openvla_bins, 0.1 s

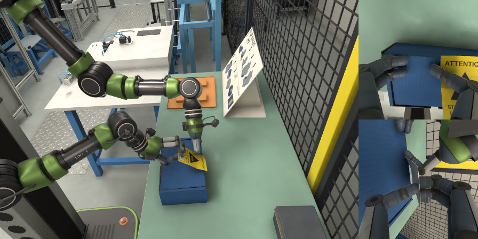R 14 117 871, 93 20 30, 34 -75 -57, 0, tips 0 -6 128, 12 6 130, -12 6 130. L 67 109 965, 12 76 64, 1 65 -76, 34, tips 0 26 130, 12 -25 131, -12 -25 131. Base. Camera 788, -10 -76 -64

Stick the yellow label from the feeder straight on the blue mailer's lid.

124 127 126 130 134 120 0 128 128 128 128 128 128 128 128 128 128 128 128 128 128 128 72 128 128 128 128 128 128 128 128 128 128 128 128
